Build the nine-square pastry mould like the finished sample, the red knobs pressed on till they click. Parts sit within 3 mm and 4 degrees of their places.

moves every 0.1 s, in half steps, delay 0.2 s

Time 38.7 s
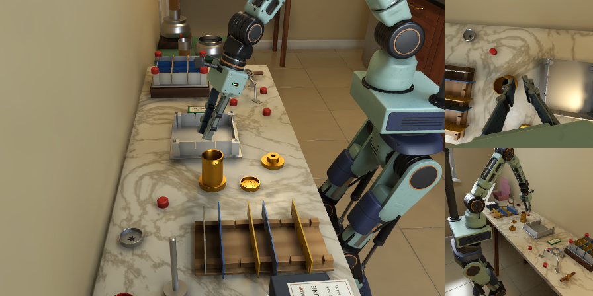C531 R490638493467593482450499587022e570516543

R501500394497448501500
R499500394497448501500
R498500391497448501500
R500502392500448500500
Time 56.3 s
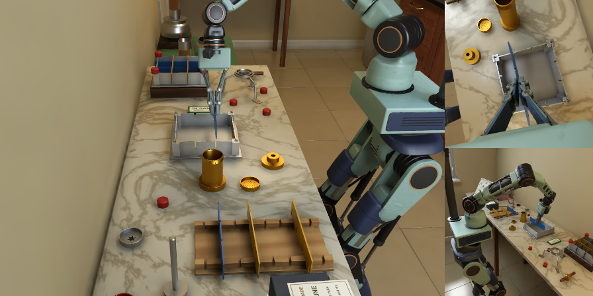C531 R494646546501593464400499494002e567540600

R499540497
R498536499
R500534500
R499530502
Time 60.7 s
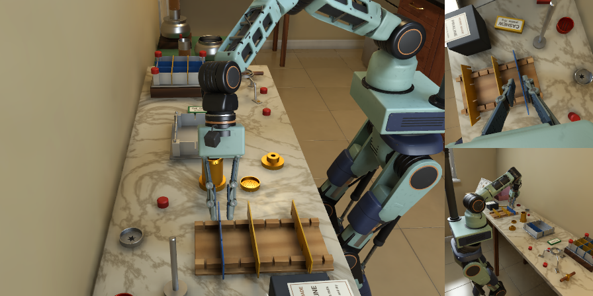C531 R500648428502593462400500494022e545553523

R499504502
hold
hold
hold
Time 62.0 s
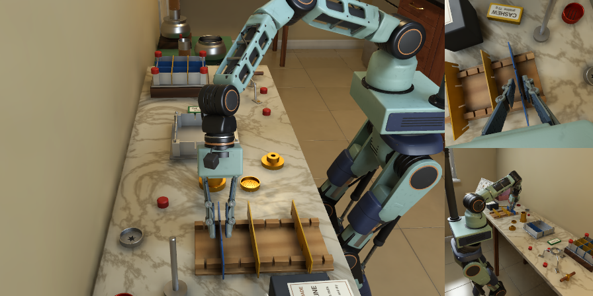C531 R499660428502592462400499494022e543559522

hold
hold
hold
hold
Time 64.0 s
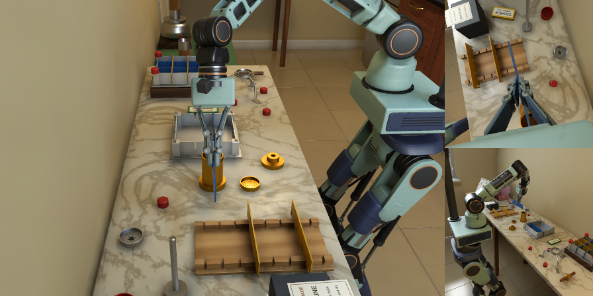C531 R494632463501592461400499494002e549538553

R483502611e513498570
R481500611e514502569
R482500609e516502565
R481500611e518504559
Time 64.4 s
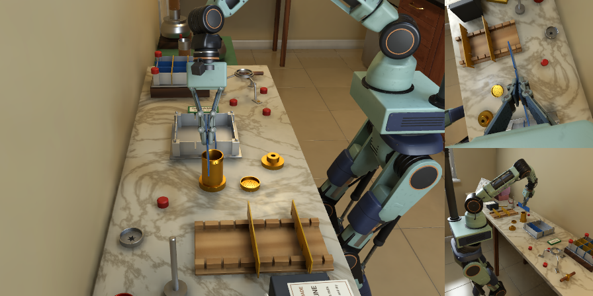C531 R490632483501592462400499494002e551537565

R483500611e519506558
R483500607e517508552
R482500609e516510550
R482500609e515514547
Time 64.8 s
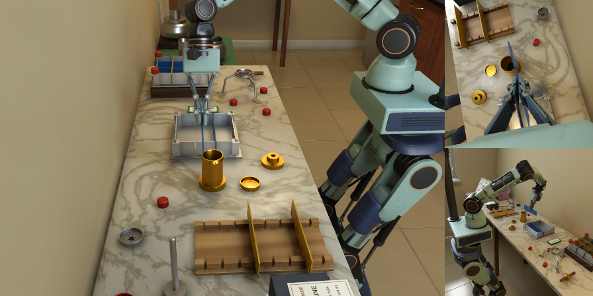C531 R485632510501592462400499494002e556538582

R481502611
R482518604
R483536593
R488550563
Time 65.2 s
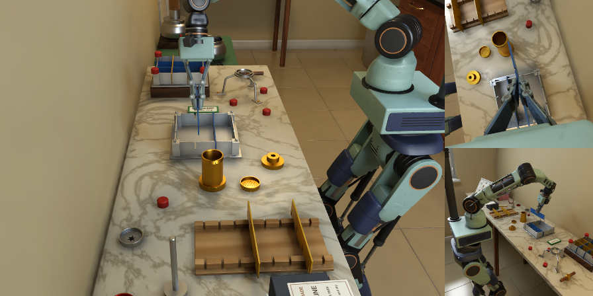C531 R481633534501592462400499494002e559542591

R494554532
R498540510
R499522502
R501508498
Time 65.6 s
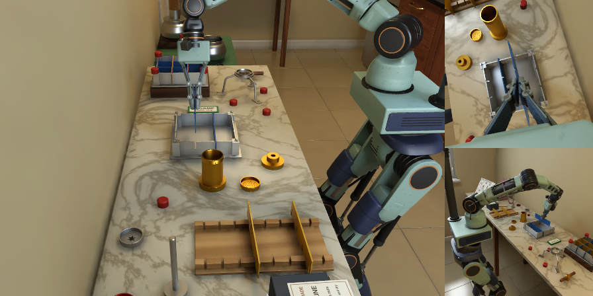C531 R479643546501592462400499494002e558548595

hold
hold
hold
hold
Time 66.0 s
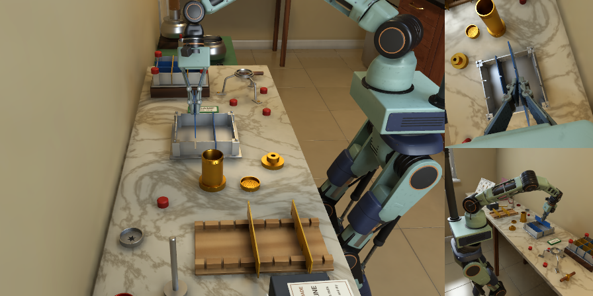C531 R479645546501593462400499494002e558549595

R502512501500502500500
R502524501
R500534500
R498536499
R500534500
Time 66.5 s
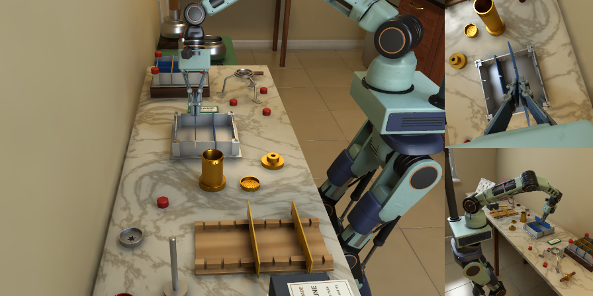C531 R479648546501593462400499495002e557550596

R500526500
R500526500
R500528500
R500526500
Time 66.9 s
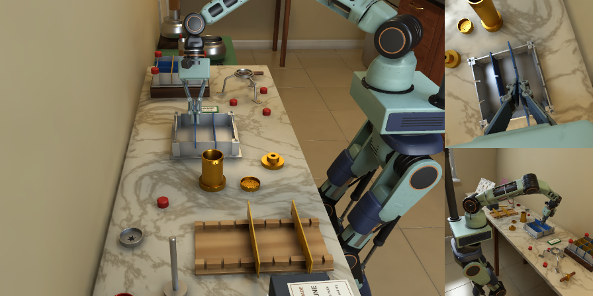C531 R479655546501593462400499495002e555554596

R500520500
R500510500
hold
hold
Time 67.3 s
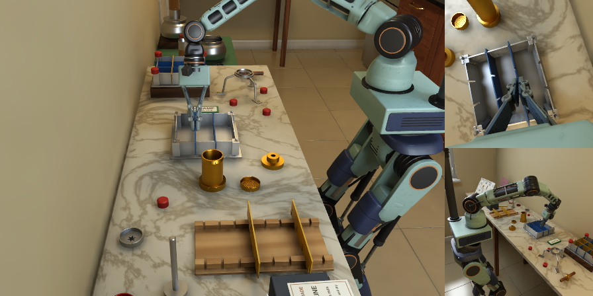C531 R479660546501593462400499495002e554556596

R500500500500500500516
hold
hold
hold
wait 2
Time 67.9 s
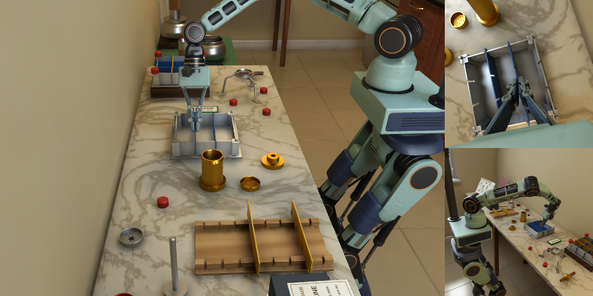C531 R479660546500593462400499495006e554556596

hold
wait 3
R500476500
R501450498e512478503
R508428488
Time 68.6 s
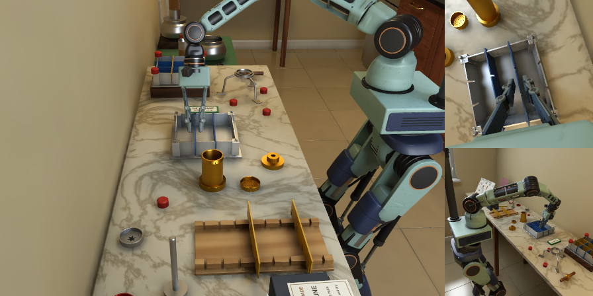C531 R479660546501593462400499495022e555555596

R516422475
R530436446
R544462421
R550484408501500498500
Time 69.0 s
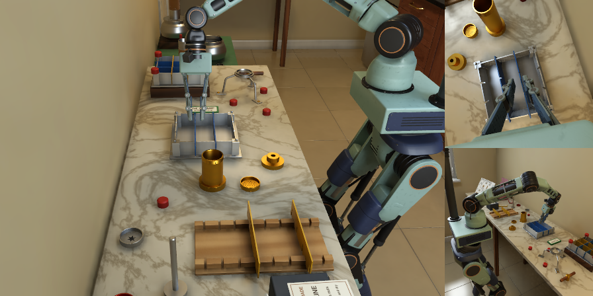C531 R482645542500593462400498495022e559545594

R550496407
R550500408
R551500409
R552500407500498500500
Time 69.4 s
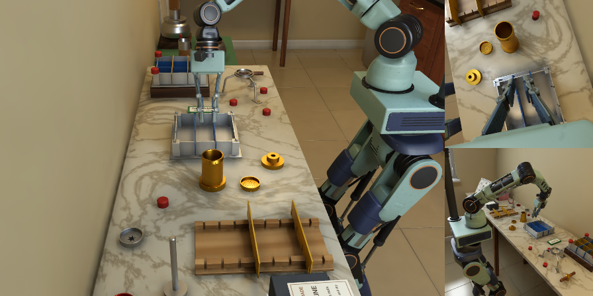C531 R492641522501593463400499495022e560537587

R552500407
R551500409500500500500
R551500409e494482451
R550500407500500500500e494484446
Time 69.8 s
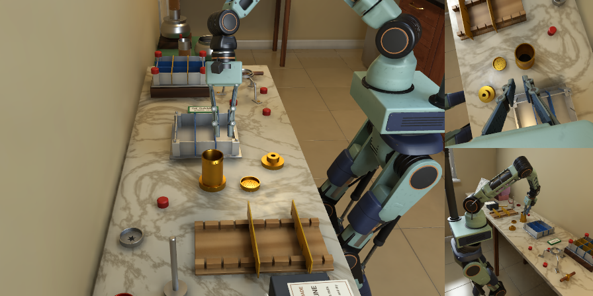C531 R504641502501593463400499495022e560530576

R550500408e496484443
R552500407e497486437
R550500407500500500500e497486435
R550500408e498488433
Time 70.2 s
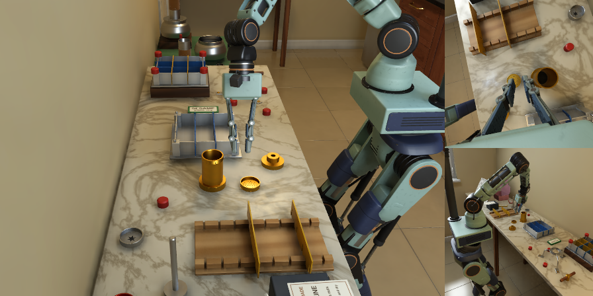C531 R515641482501593463400499495022e560527563

R550500407500500500500e502490430
R552498407e505494429
R552498407
R550498407500500500500
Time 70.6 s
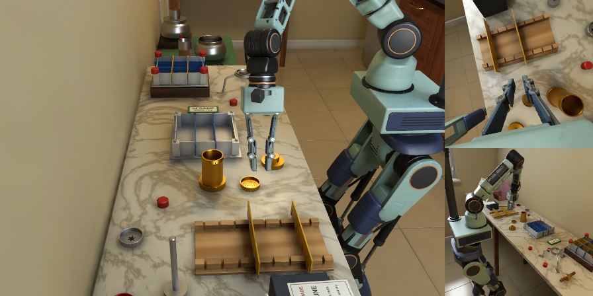C531 R525642464501593464400499495022e560525552

R550502408
R549510410
R545518417
R532532442
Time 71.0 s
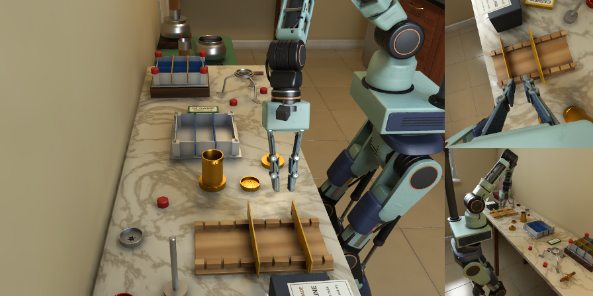C531 R538642442501593464400500495022e562525532

R517540468
R505532489500500500500
R501520498
hold
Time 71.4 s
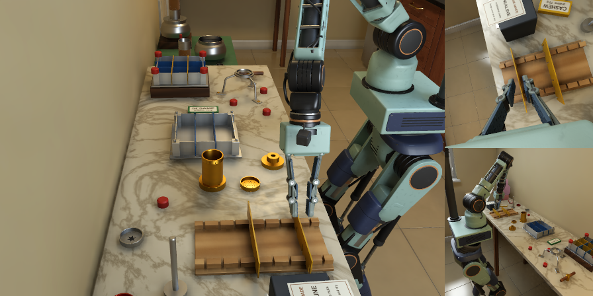C531 R544648431502593464400500495022e562528523

hold
hold
hold
hold
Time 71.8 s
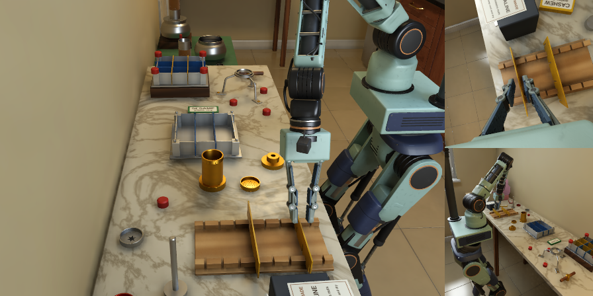C531 R544650431502593465400500495022e561529522

R503518499
R504536497
R504542497
R501534498
R500524500
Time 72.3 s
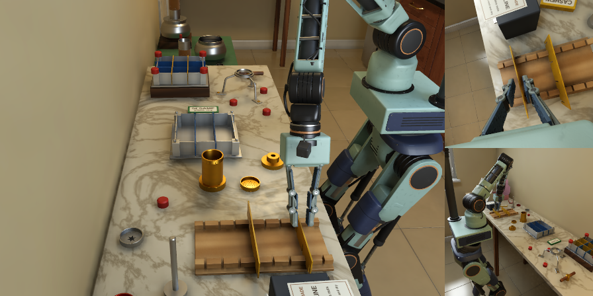C531 R545655430502594465400500495022e560532519

R500512500
R500504500
hold
hold
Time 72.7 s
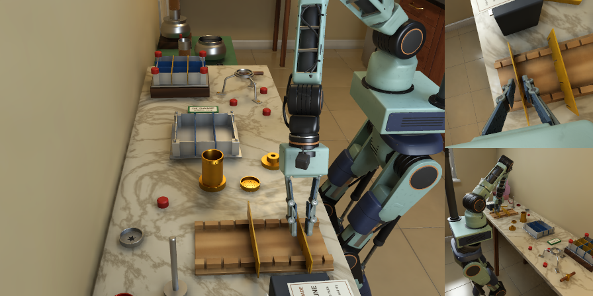C531 R545660430502593464400500495022e559534518

R500500500500500500478
hold
hold
hold
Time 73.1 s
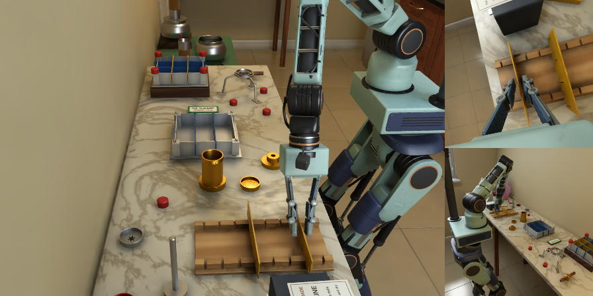C531 R545660430502593464400500495016e559534518

hold
hold
R500476500
R501450503
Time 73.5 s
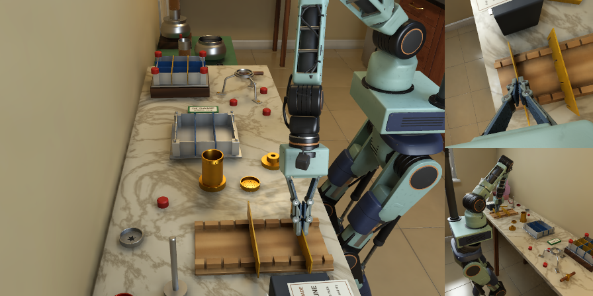C531 R545660430502593464400500495002e559534518

R500424504
R498410510500502500500
R486412529500510500500
R477426553500520500500
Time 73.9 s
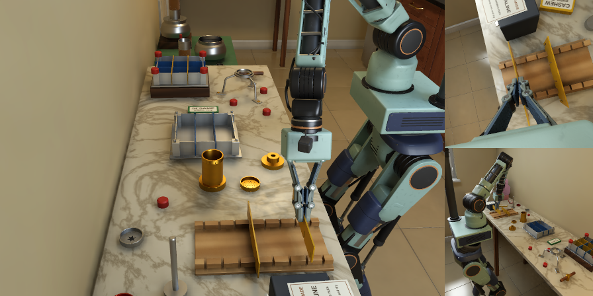C531 R544645431501593464400499495002e563526524

R467448575501528498500
R460470590501532498500
R456488594500534500500
R455496596500536500500
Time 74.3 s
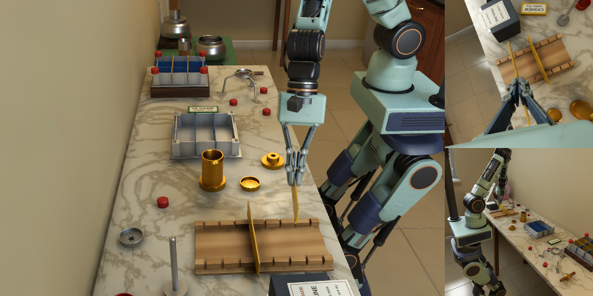C531 R538633446495593465401500514002e571516536

R455500596500536500500
R456500594500536500500
R455500596502536501500e524484533
R458500595503536499500e520488529
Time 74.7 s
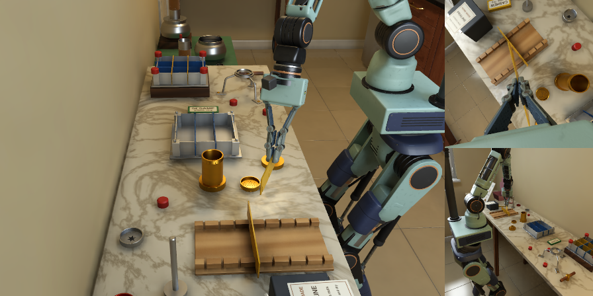C531 R528633467485593467409500541002e578510544

R457500597501536498500e521488525
R458500595500536500500e521488521
R457500597502536501500
R455500596500536500500
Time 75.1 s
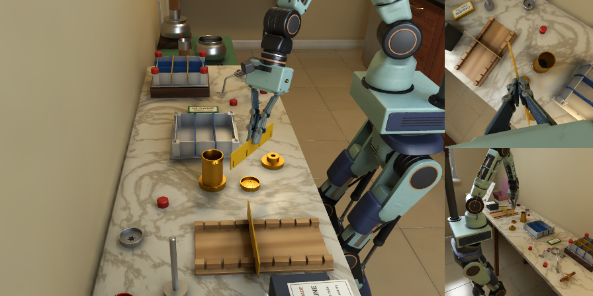C531 R519633485479593471420500561002e582508549

R455498596500536500500
R455500596502536501500
R458498595502536501500
R457498597500536500500
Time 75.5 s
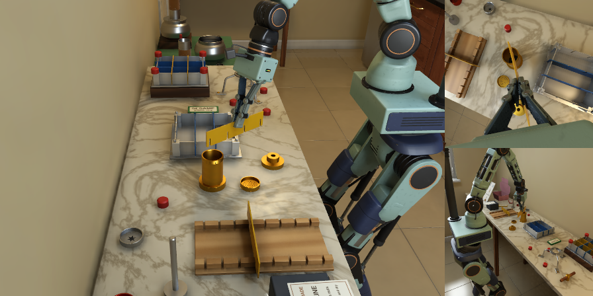C531 R508633509471593479442501582002e585507555

R456498599500536500500
R456500599502538501500
R455500596502538501500
R458504593502536501500
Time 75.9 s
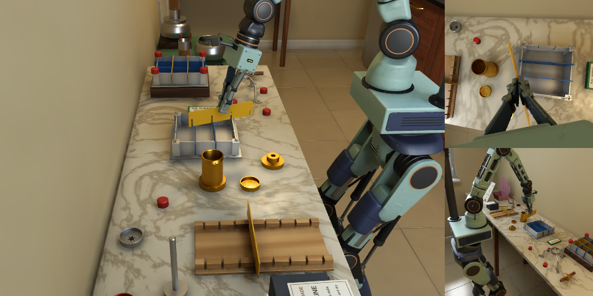C531 R498633530467593487467501594002e584507557

R461522588502532501500
R464540576502528501500
R478550547500518500500
R490548522499508502500
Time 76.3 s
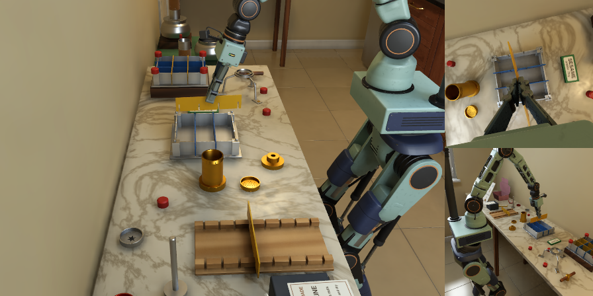C531 R490637549465594496491500600002e578511559

R497534507501504503500
R500520500
hold
hold
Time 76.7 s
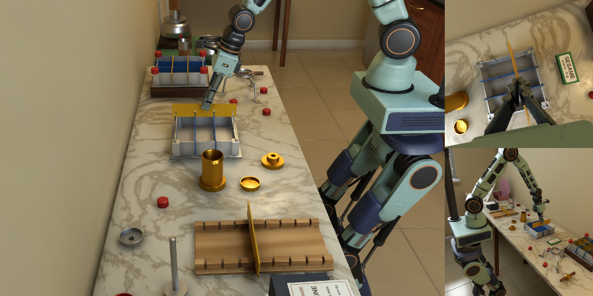C531 R488645552464593498495500600002e573514559

hold
hold
hold
R498516499
R499534497
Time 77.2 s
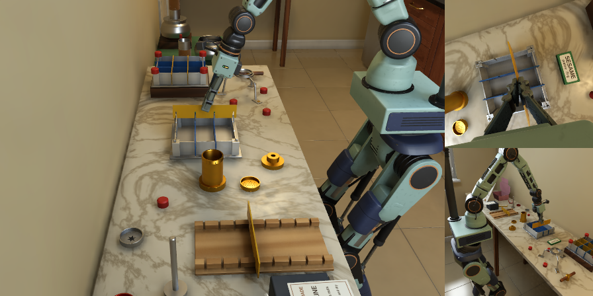C531 R488645552464593498495500600002e573514559

R499542497
R500538500
R500534500
R500532500
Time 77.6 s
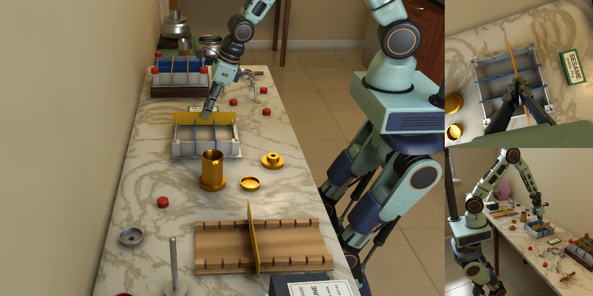C531 R488653552464593498495501600002e567518558

R500530500
R499524502
R500514500501500498500
R500504500
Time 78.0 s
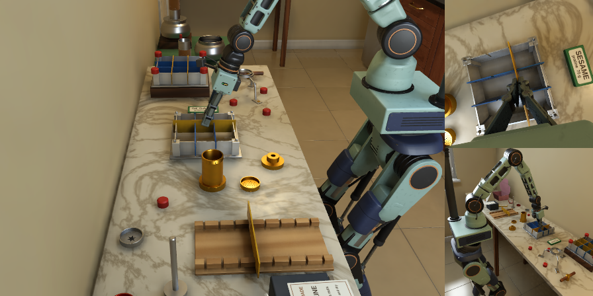C531 R488660552464593498495501600002e563522557

hold
hold
R500500500500500500516
hold
hold
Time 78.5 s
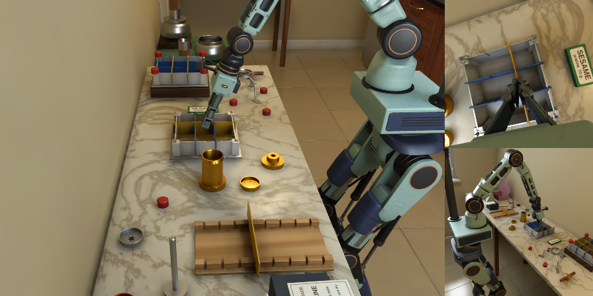C531 R488660552465593498495500600002e563522557

hold
hold
hold
hold
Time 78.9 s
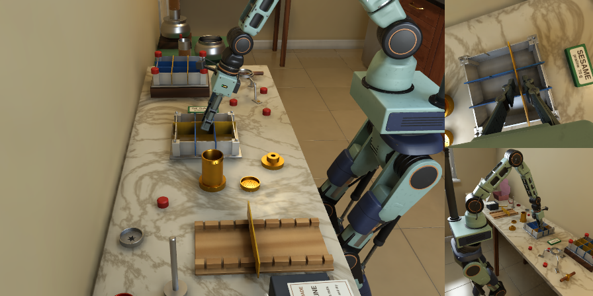C531 R488660552465593498495500600022e563522557

hold
hold
R500476500
R501450498500498500500
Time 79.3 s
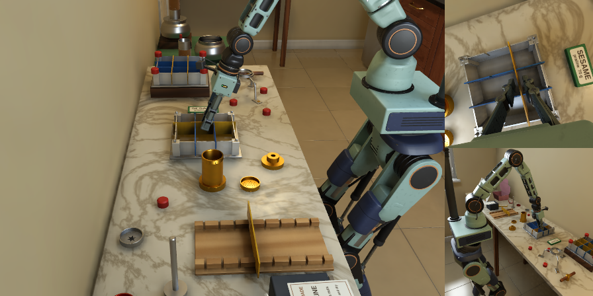C531 R488660552465594498495500600022e563522557

R503424488500496500500
R507416475500490500500
R512426446500480500500
R518446420500470500500
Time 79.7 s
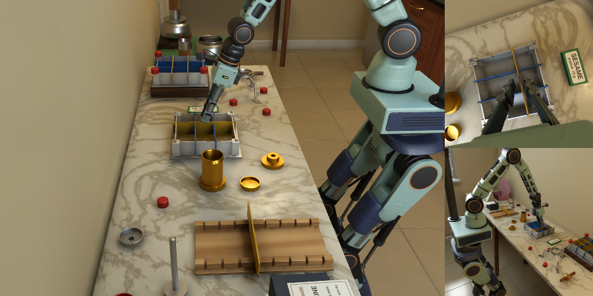C531 R488650551464593498494500600022e569517558

R521470404500464500500
R523486400500464500500
R523496400498464499500
R523500398498462499500
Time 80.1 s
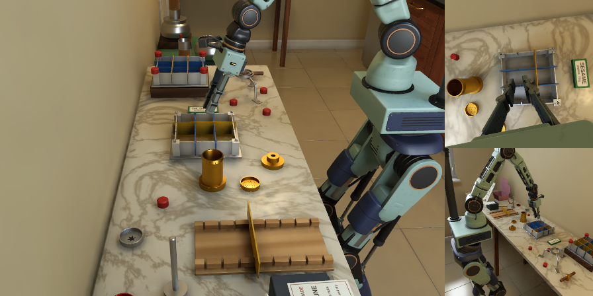C531 R492638535465593491474500596022e578511557

R523502400500462500500
R524502397500462500500e483510494
R523500398498462499500e480514495
R521500404498464499500e478514490
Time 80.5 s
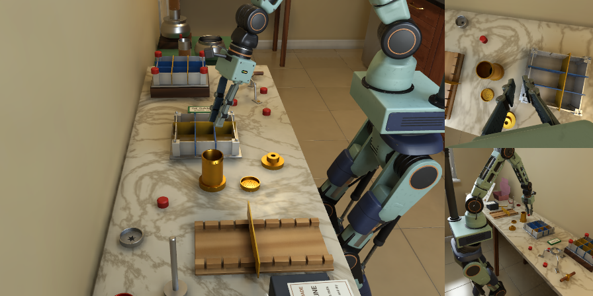C531 R498637510470593481445499584022e576512553

R521500399498464499500e476516486
R523502398500462500500e472520485
R523500398499462502500e471522482
R524500401497462501500e468524478
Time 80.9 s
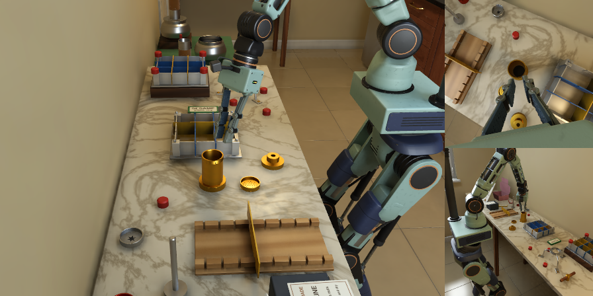C531 R503637489476593473424500565022e570515550

R523500398498462499500e466528473
R523500400498464499500e465532470
R523500400500464500500e466534469
R524500401499462502500
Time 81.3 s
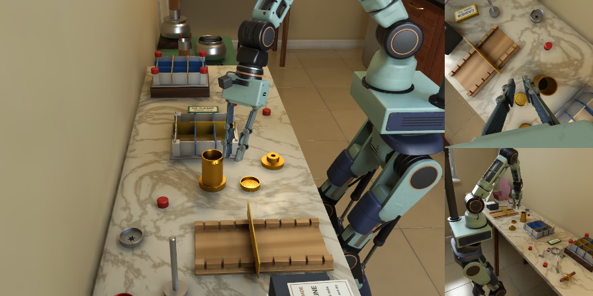C531 R508637467485593467409500541022e563521544

R524500397497462501500
R522504402498464499500
R522518406498466499500
R520536415500468500500
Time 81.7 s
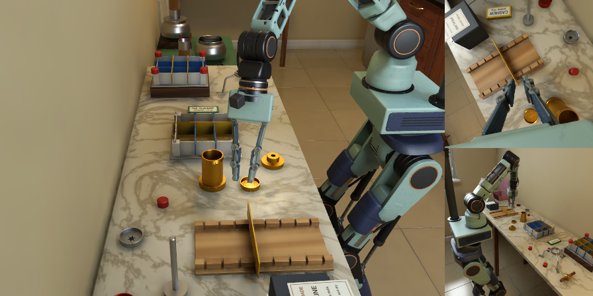C531 R513637447493593464402499518022e558528537

R514548442499478502500
R507550470497490501500
R502538492
R500520500
